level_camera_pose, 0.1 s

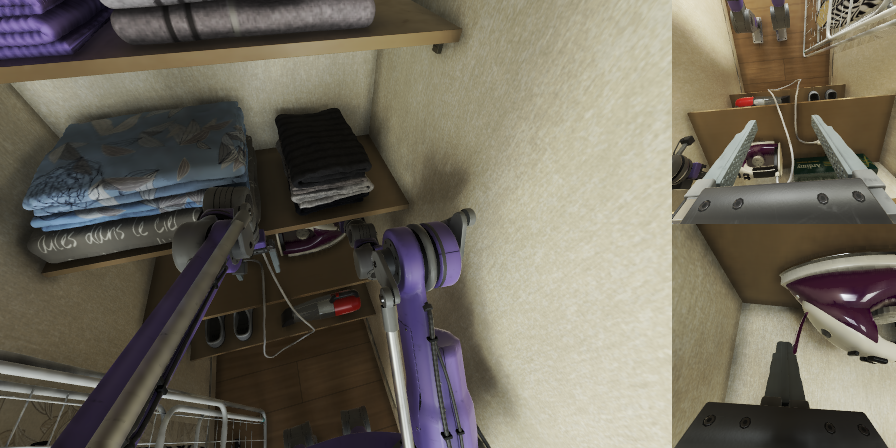R 28 755 667, -20 55 81, -97 0 -24, 0. L -192 591 335, 0 100 0, -97 0 -24, 80. Camera 1565, 0 77 64, 100 0 0
R507689417480555581403500476000 L452648334500600500403500476080

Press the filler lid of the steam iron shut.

R500688416480555581403500476000
